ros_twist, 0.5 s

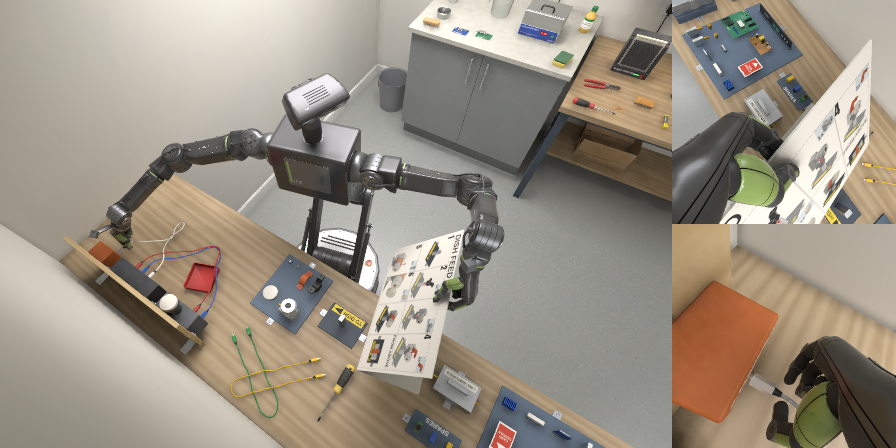R 442 -706 58, 29 19 -94, -25 -93 -26, 10, tips 17 29 107, 17 65 108, 6 44 74, -10 40 65, -22 40 58. L 414 502 404, 22 -66 -72, -49 -71 50, 0, tips 22 -46 121, 23 -59 124, 6 -52 122, -10 -43 56, -22 -42 51. Base. Camera 823 411 1364, -48 -22 -85, -33 94 -5

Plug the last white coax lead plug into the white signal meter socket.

right_twist: {linear: {x: -0.001, y: 0.005, z: 0.001}, angular: {x: 0.00, y: 0.00, z: 0.00}}
right_gripper: {position: 0.001}
right_thumb: {thumb_x: 0.000, thumb_y: 0.011, thumb_z: 0.001}
right_index: {index_x: 0.000, index_y: -0.018, index_z: 0.002}
right_middle: {middle_x: 0.000, middle_y: 0.000, middle_z: 0.000}
right_ring: {ring_x: 0.000, ring_y: 0.000, ring_z: 0.003}
right_little: {little_x: 0.001, little_y: -0.001, little_z: 0.003}
left_twist: {linear: {x: 0.000, y: 0.000, z: 0.000}, angular: {x: 0.00, y: 0.00, z: 0.00}}
left_gripper: {position: 0.000}
left_thumb: {thumb_x: 0.000, thumb_y: 0.000, thumb_z: 0.000}
left_index: {index_x: 0.000, index_y: 0.000, index_z: 0.000}
left_middle: {middle_x: 0.000, middle_y: 0.000, middle_z: 0.000}
left_ring: {ring_x: 0.000, ring_y: 0.000, ring_z: 0.000}
left_little: {little_x: 0.000, little_y: 0.000, little_z: 0.000}
cmd_vel: {linear: {x: 0.000, y: 0.000}, angular: {z: 0.000}}
